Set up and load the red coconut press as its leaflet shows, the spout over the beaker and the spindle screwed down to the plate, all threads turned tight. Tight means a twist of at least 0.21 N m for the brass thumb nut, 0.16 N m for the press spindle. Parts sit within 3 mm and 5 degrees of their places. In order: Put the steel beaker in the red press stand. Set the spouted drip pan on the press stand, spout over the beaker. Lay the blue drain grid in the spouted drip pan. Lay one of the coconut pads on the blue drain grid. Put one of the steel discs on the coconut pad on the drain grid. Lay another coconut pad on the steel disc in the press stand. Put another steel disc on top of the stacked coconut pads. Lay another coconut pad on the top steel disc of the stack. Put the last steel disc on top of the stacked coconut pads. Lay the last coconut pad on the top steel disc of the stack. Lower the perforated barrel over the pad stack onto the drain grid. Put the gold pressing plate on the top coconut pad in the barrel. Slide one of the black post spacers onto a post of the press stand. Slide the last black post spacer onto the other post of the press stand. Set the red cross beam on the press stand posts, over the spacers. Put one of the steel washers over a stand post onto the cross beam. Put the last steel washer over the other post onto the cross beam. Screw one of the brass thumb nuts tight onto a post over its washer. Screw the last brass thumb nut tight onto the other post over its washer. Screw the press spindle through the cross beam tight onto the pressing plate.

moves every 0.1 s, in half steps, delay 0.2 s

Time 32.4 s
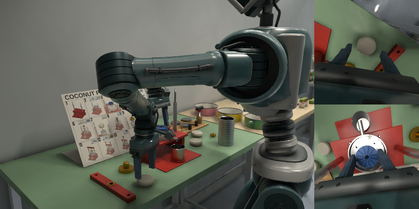C513 R505590523517597482429499430057e554531580 L490609462500600501450501414074e480518395

R500520500
R500520500e498502498
R500520500
R500516502
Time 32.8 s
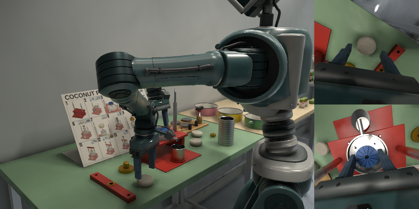C513 R505594523517597482429499429057e554532580 L490609462500600501450501414074e480518395

R500514500
hold
R500502500
hold
